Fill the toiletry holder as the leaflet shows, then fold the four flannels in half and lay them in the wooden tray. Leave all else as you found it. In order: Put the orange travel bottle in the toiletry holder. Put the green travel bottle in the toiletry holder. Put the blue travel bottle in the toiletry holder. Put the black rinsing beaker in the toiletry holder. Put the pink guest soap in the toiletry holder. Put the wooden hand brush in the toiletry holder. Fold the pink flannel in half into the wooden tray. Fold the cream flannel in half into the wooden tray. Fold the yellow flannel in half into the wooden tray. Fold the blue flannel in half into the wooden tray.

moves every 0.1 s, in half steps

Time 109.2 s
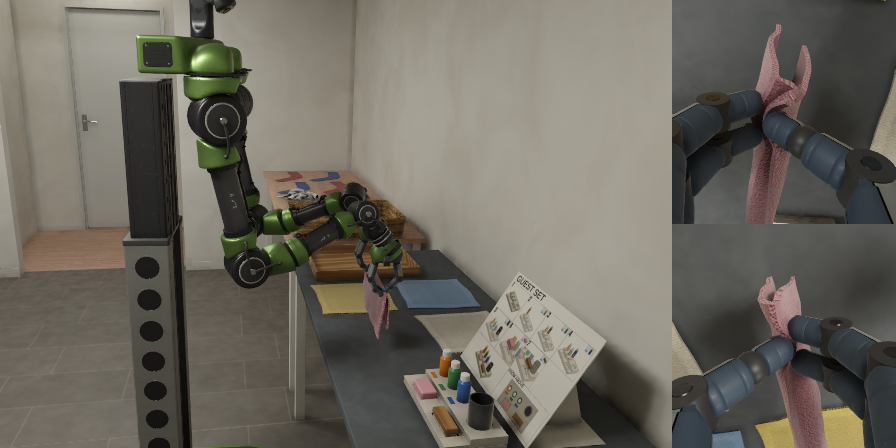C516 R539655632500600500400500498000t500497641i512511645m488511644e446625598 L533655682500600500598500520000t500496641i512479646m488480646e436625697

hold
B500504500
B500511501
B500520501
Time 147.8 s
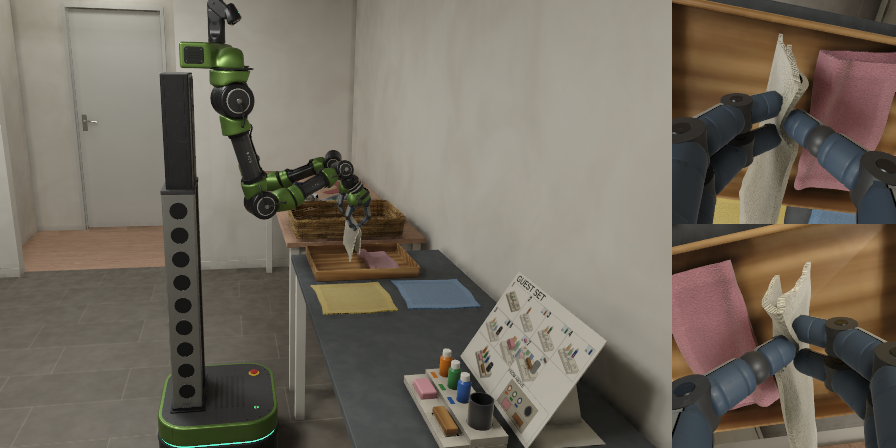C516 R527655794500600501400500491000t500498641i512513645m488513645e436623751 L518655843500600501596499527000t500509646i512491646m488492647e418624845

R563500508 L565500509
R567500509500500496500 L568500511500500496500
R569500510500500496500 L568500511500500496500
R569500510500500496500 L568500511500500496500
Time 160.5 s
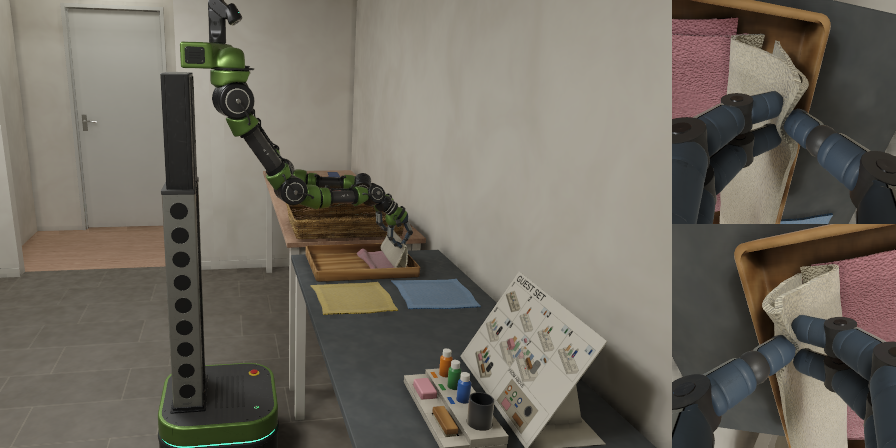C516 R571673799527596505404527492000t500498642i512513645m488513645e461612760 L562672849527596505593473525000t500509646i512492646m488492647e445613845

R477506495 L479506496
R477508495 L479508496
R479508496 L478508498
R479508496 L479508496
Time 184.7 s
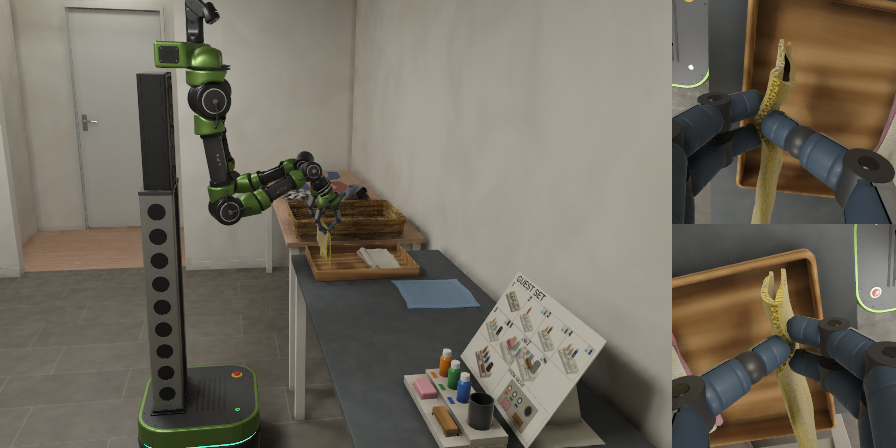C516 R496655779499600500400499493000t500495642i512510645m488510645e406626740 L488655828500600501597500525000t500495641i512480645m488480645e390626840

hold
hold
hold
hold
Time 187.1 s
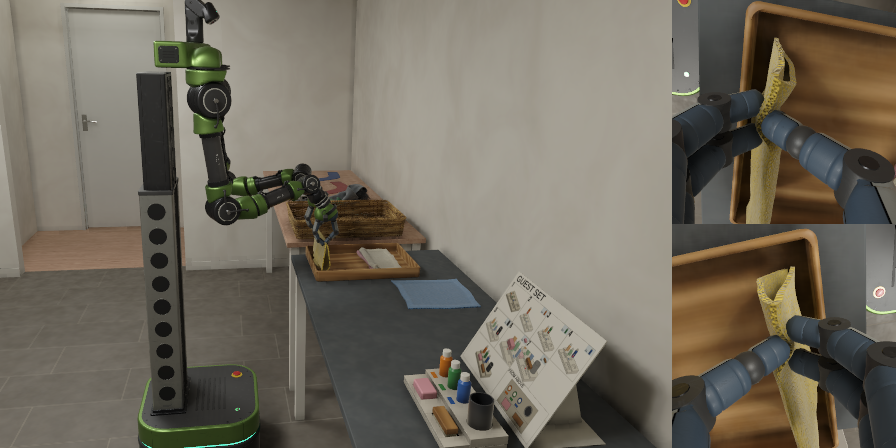C516 R495669785499600500400499491000t500495642i512510645m488509645e405626740 L486668834500600500596500526000t500495641i512480645m488480645e385626842

R528504503 L529504506
R527504502 L527504505
R526504504 L527502505
R526502504 L526502504
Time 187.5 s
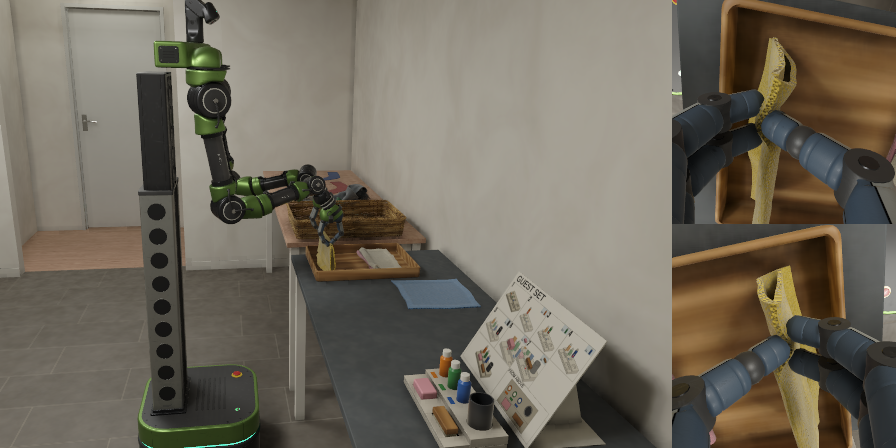C516 R500670786499600500400499491000t500495642i512510645m488510645e409626742 L492669835500600500596500526000t500495641i512480645m488480645e390626841

R527502505 L525502506
R526502504 L523502505
R521502504 L521502504
R515502502 L517502503
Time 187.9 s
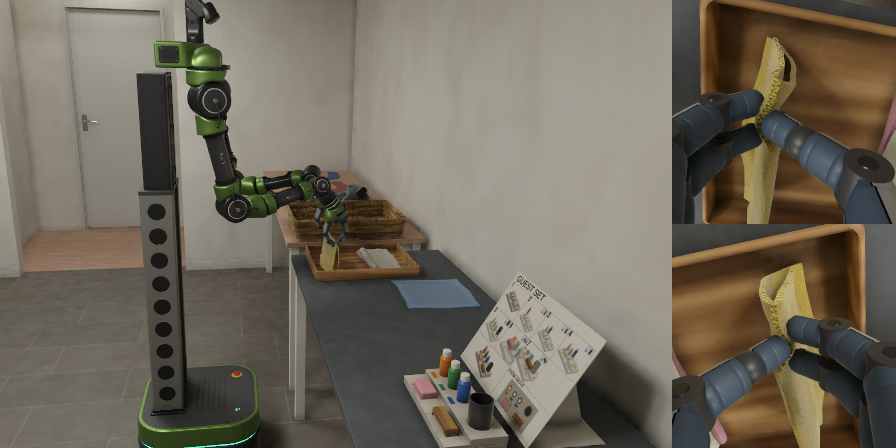C516 R504670787499600500400499491000t500495642i512510645m488510645e412625743 L495670836500600500596500526000t500495641i512480645m488480645e394625841

hold
hold
R500498500
hold
hold
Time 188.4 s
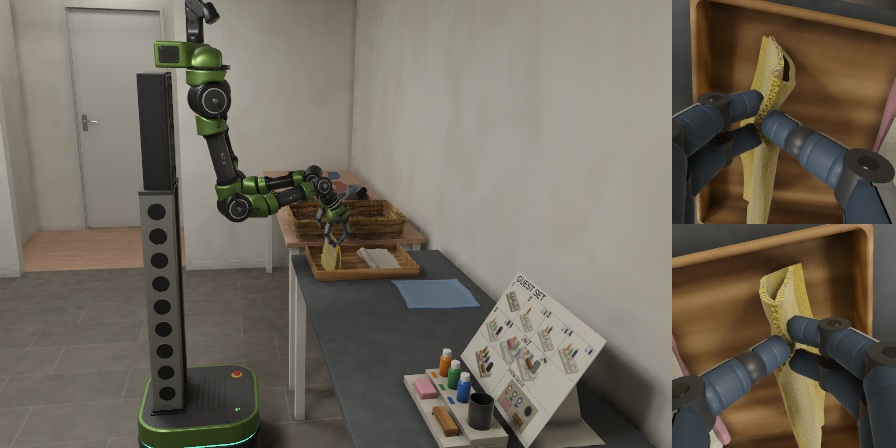C516 R506671787499600500400499491000t500495642i512510645m488509645e413625744 L497670836500600500596500526000t500495641i512480645m488480645e395625841

L497500501
R498504499 L497504501
R498510499 L497510501
R503516499 L502514501
R506516501 L506516501
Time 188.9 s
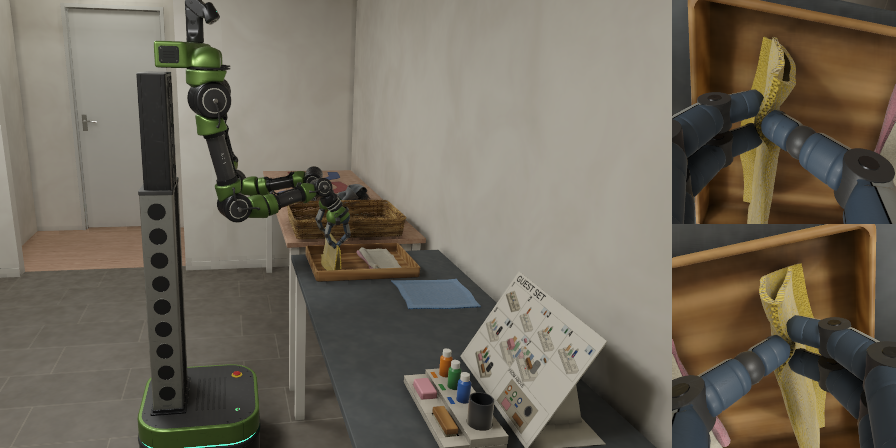C516 R506672787499600500400499491000t500495642i512510645m488509645e413625744 L497671836500600500596500526000t500495641i512480645m488480645e395625841

R513516501 L514516504
R517518503 L518518504
R520518503 L521518504
R520518503 L521518504
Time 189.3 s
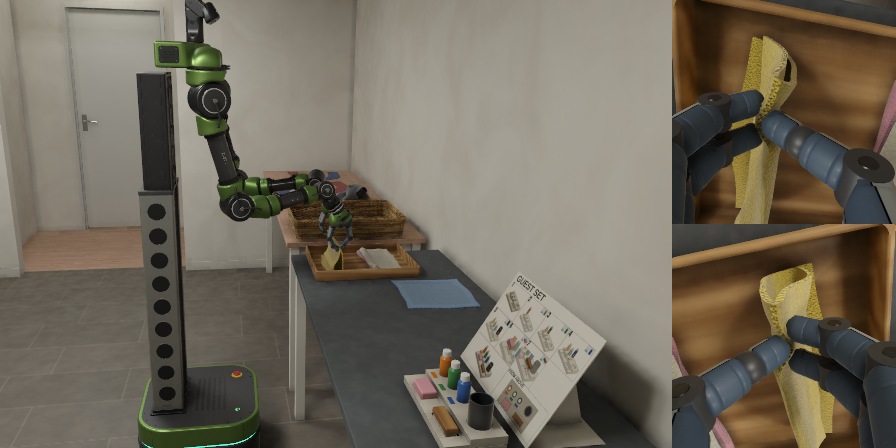C516 R509675788499600500400499491000t500495642i512510645m488509645e416624745 L500675837500600500596500526000t500495641i512480645m488480645e397624841

R522518502 L521518504
R524520503 L523520505
R524522503 L523520505
R525520506 L525520506
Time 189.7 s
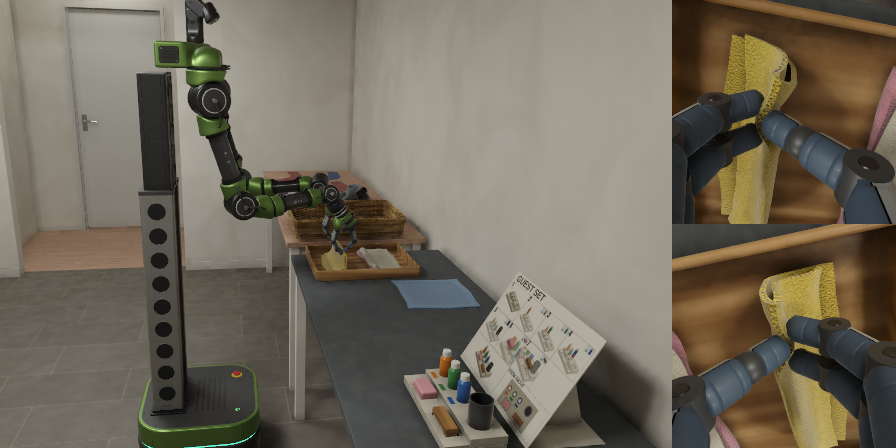C516 R513679788499600500400499491000t500495642i512510645m488509645e419623746 L505678837500600500596500526000t500495641i512480645m488480645e401623841

R525522506 L525522506
R523522505 L525520506
R524522503 L523522505
R522522502 L523522505
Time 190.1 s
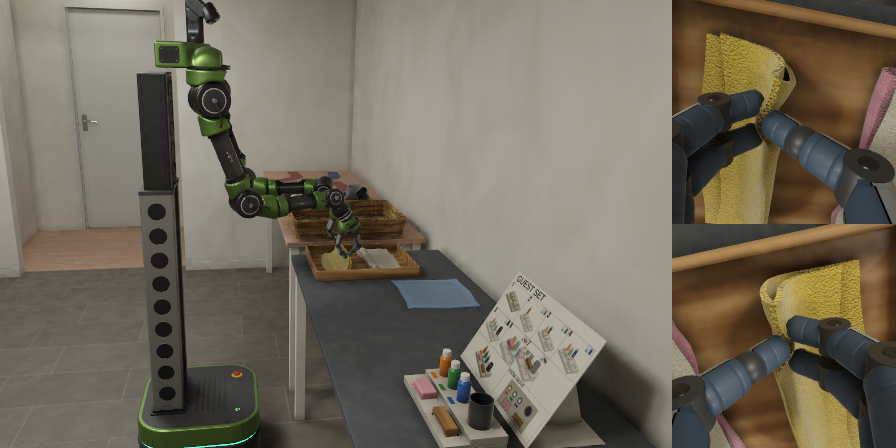C516 R517682789499600500400499491000t500495642i512510645m488509645e423622748 L508682838500600500596500526000t500495641i512480645m488480645e406622841

R522524502 L521524504
R521524504 L520524505
R520526503 L520524505
R520524503 L520524505
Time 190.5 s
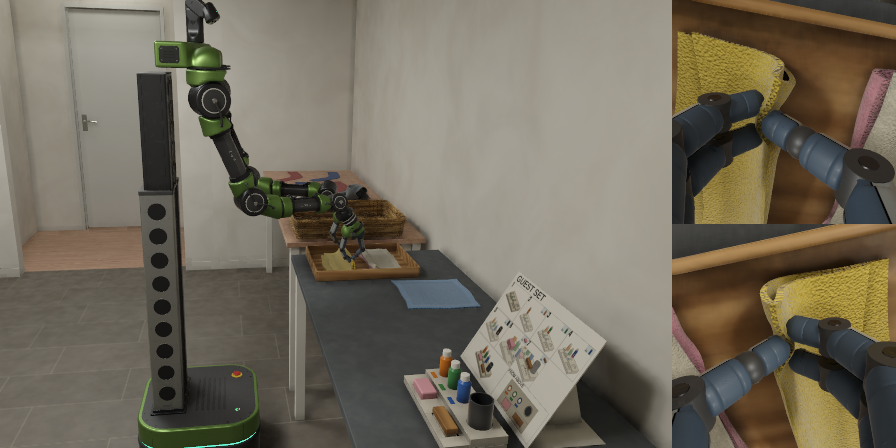C516 R521687790499600500400499491000t500495642i512510645m488509645e427620750 L512686839500600501596500526000t500495641i512480645m488480645e410621840

R520524503 L518524504
R518524502 L517524503
R515522502 L514522504
R511522502 L512520503
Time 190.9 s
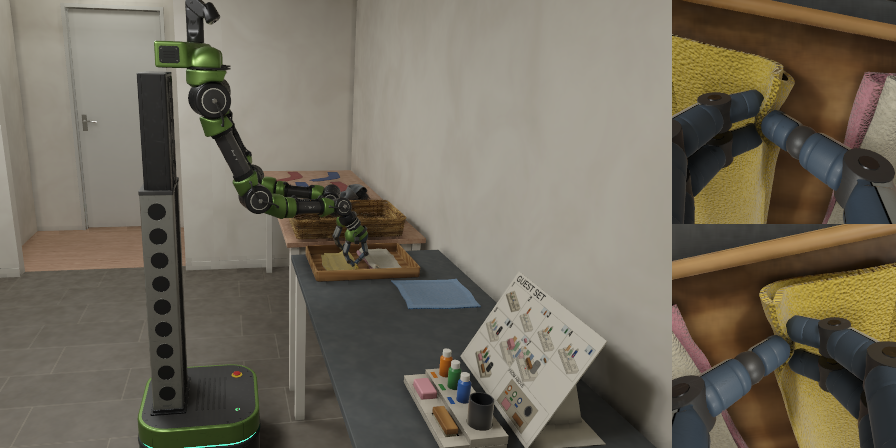C516 R525692790499600500400499491000t500495642i512510645m488510645e431618752 L516691840500600500596500526000t500495641i512480645m488480645e414619840

R511520502 L511518502
R509518501 L508520502
R507518500 L508518502
R504516500 L506516501
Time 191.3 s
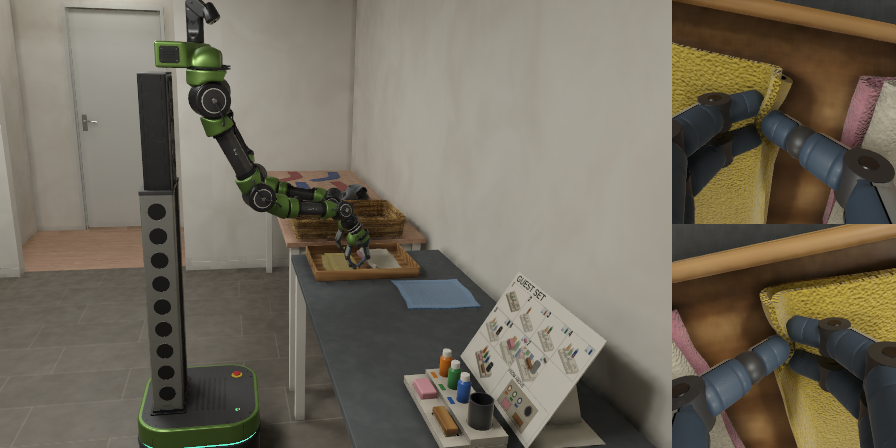C516 R526695791499600500400499491000t500495642i512510645m488510645e434617753 L518694840500600500596500526000t500495641i512480645m488480645e417618840

R504510500 L504510500
hold
hold
hold
hold
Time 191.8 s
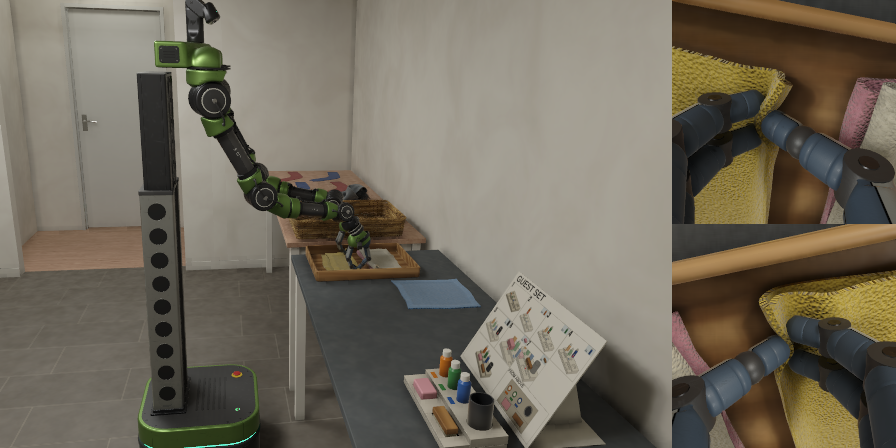C516 R527697791499600500400499491000t500495642i512510645m488510645e435616753 L519696840500600501596500526000t500495641i512480645m488480645e419617840

Rt500505497i500494497m500493497 Lt500497497i500508497m500509497
Rt500491502i500506500m500506500 Lt500516503i500501500m500501500
Rt500481503i500514501m500514501 Lt500529504i500495501m500495501
Rt500479503i500516501m500516501 Lt500529504i500493502m500493502
Rt500486502i500511501 Li500494501m500494501
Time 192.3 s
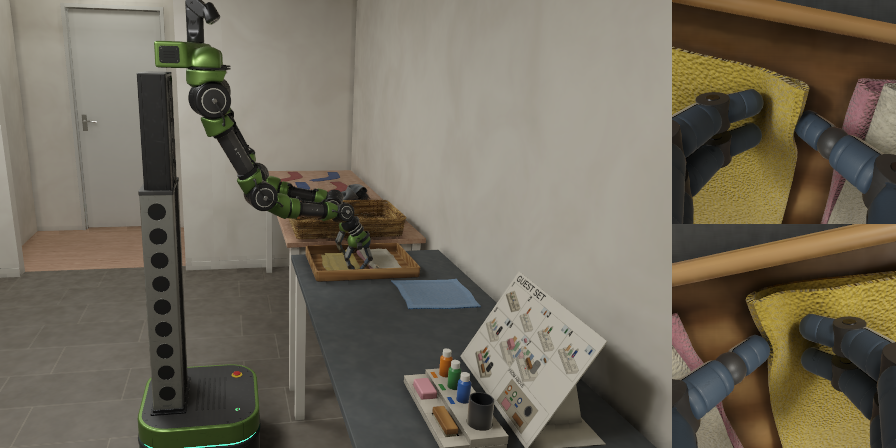C516 R527697791499600500400499491018t500482644i512518646m488518646e435616753 L519696840500600501596500526019t500515645i512479646m488479646e418617840

Rt500495501m500505501 Lt500507500
Rm500501500 Lt500501500
Ri500500501
hold
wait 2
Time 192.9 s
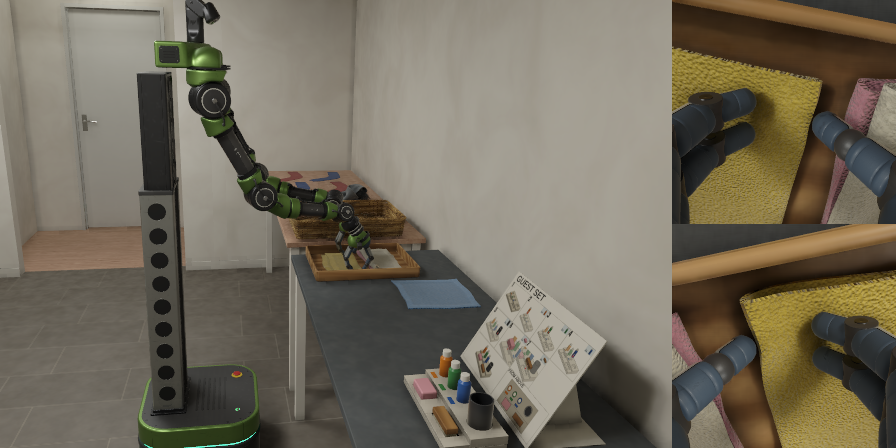C516 R527697791499600500400499491034t500474646i512525647m488525646e435616753 L519696840500600501596500526035t500526646i512475646m488475647e418617840

R497492501501500494500 L496494500501500494500
R496486500503500488500 L493488500504500486500
R491480499504500479500 L487484499504500479500
R487476499504500474500 L482480498504500474500
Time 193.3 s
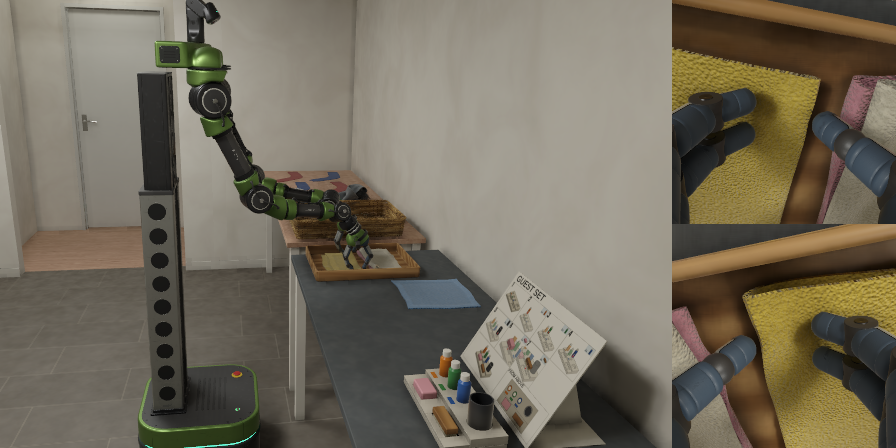C516 R527695791505600501400505491034t500474646i512525647m488525646e431618752 L519695840506600502596494526035t500526646i512475646m488475647e414619840

R478480498506500475500 L476484497505500477500
R472488497505500480500 L470490496504500482500
R466494494502500485500 L467496496503500483500
R466498494501500487500 L465500495502502485500
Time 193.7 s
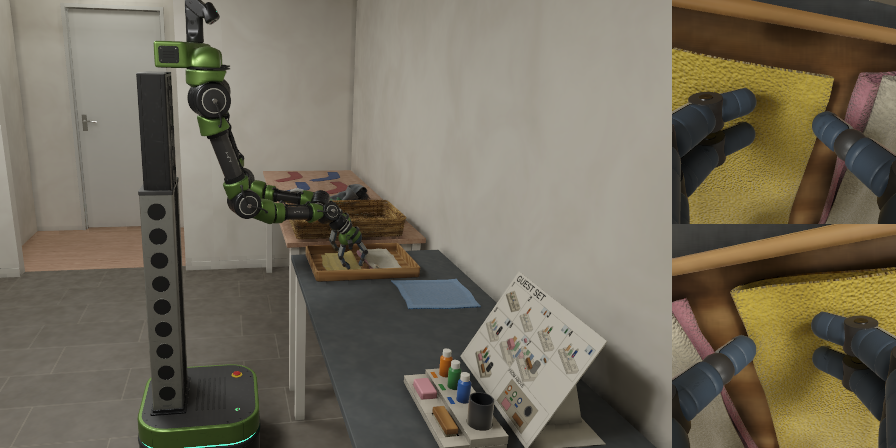C516 R523693790518598504402518492034t500474646i512525647m488525646e422622748 L514693840519598504595480526035t500526646i512475646m488475647e403623841

R466500494503500488500 L466502494501500487500
R468502495503500488500 L469502493502500489500
R477504495 L477504495502500492500
R483508497 L483508497
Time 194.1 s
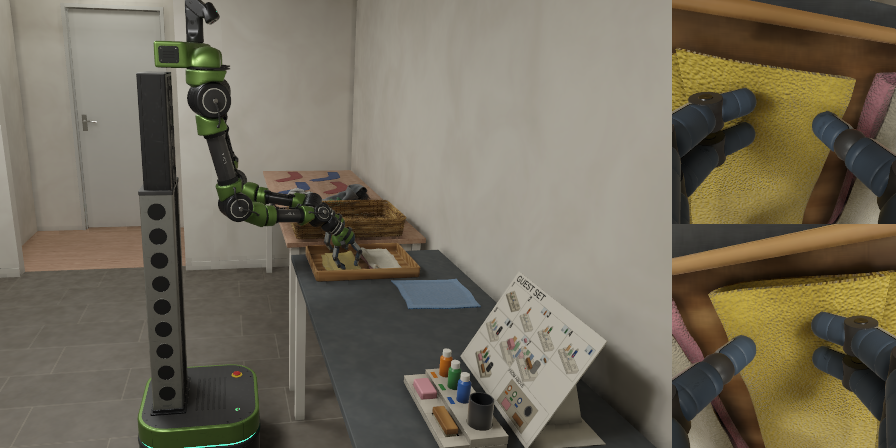C516 R519693790524597505403524492034t500474646i512525647m488525646e414624744 L510693839525597505593475525035t500526646i512475646m488475647e395625841

R491512499 L491510499
R494514499 L496512500
R496512500 L497512501
R496510500 L496510500
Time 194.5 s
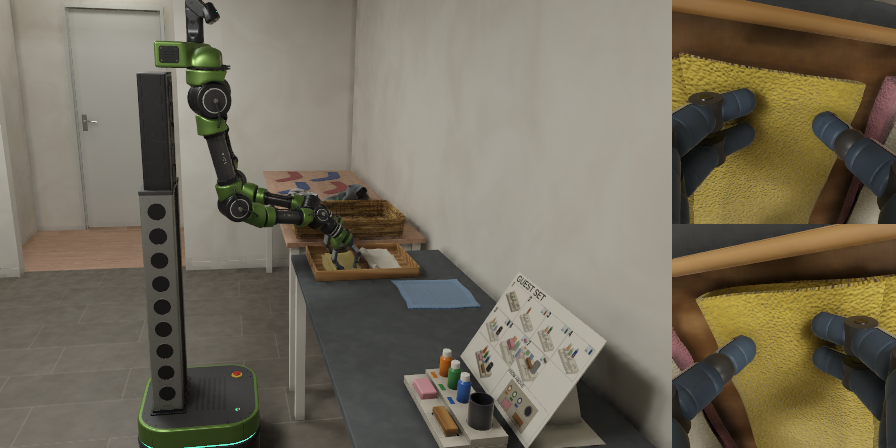C516 R518695789524597505403525492034t500474646i512525647m488525646e414625744 L509695839525597505593474525035t500526646i512475646m488475647e395625841

L496508500
hold
R498500499
hold
Ri500501499
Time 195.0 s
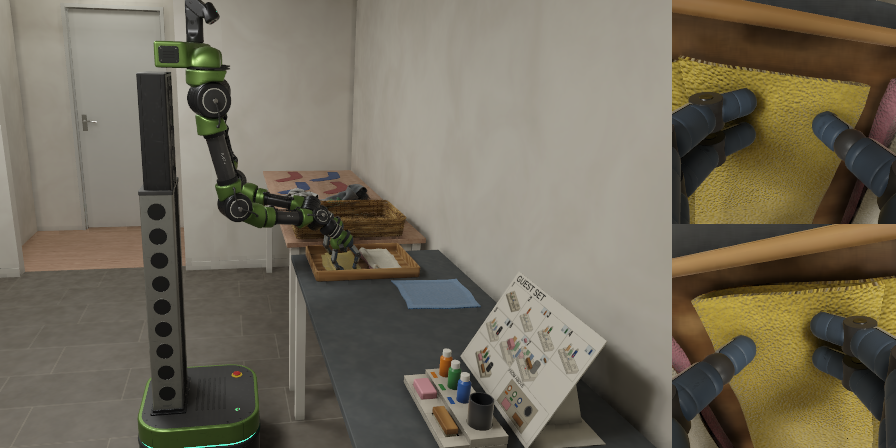C516 R517696789524597505403525492034t500474646i512524647m488525646e414625744 L509696839525597505593474525034t500526646i512475646m488475646e395625841

L498498499
hold
R496500500i500501500 L494500499i500500501
R491502499 L491502499
R488502497i500501501 L488502497
R486500496 L488500497
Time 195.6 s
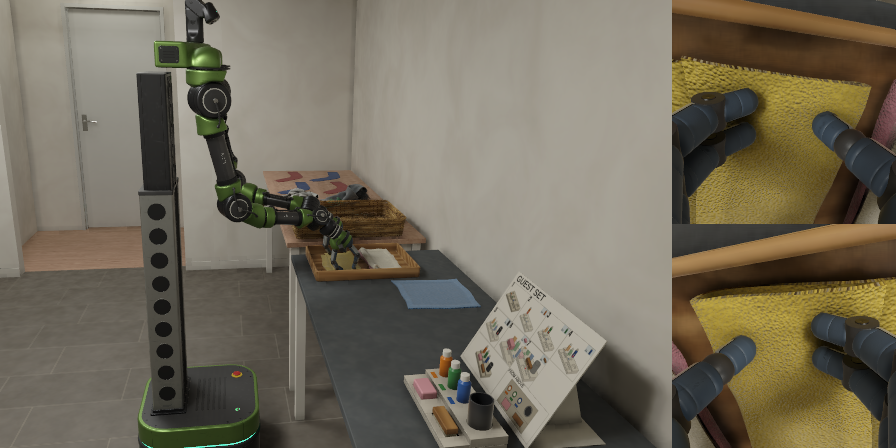C516 R517697789524597505403525492034t500474646i512525646m488525646e413625744 L508696839525597505593474525034t500526646i512476647m488475646e394625841

R486498496 L485500498
R485500498 L485500498i500498500m500499501
R485500498 L485500498
R485500498i500502501m500501501 L486500496
